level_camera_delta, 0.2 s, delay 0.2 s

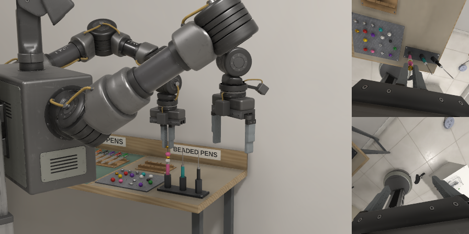R 140 362 1344, 0 100 0, 59 0 -81, 110. L -30 481 1774, 0 100 0, 88 0 -47, 13. Camera 640, 0 21 98, 100 1 0

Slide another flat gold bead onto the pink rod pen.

R500500500 L500513500500500500497
